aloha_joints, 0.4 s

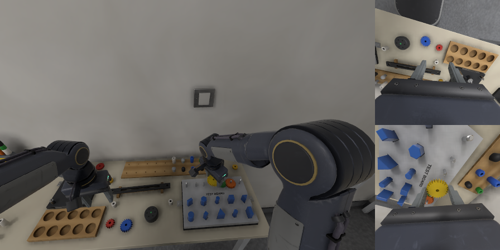R joints -41 29 -30 109 -20 49 86, 432 -157 75, 8 -15 -99, 86 52 -1, 54. L joints 36 -1 38 116 -21 66 20, 339 258 152, 0 0 -100, -14 99 0, 57. Torso joints 410. Base. Camera 58 -8 658, 79 -8 -60, -9 -100 0
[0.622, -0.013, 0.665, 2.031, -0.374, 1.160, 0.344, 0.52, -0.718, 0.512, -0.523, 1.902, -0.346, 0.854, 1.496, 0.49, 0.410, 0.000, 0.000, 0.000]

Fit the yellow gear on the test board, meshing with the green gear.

[0.622, -0.013, 0.665, 2.031, -0.374, 1.160, 0.344, 0.52, -0.709, 0.526, -0.522, 1.907, -0.345, 0.833, 1.496, 0.40, 0.410, 0.000, 0.000, 0.000]
